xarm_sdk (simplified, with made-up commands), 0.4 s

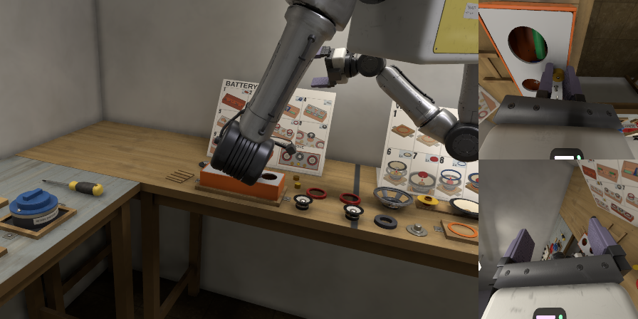R 410 -71 362, 83 52 -21, 12 -54 -83, 94. L 344 160 76, 0 0 -100, -53 85 0, 20. Base. Camera -474 742 519, 78 -50 -37, -52 -85 7
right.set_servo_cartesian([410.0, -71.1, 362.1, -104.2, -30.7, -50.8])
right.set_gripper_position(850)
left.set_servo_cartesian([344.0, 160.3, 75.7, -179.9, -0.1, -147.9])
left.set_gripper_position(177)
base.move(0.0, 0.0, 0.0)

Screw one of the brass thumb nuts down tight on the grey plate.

right.set_servo_cartesian([410.0, -71.0, 362.0, -104.2, -30.7, -50.8])
left.set_servo_cartesian([343.6, 161.9, 75.7, -179.8, -0.1, -201.4])
left.set_gripper_position(123)
base.move(0.2, 0.2, 0.0)
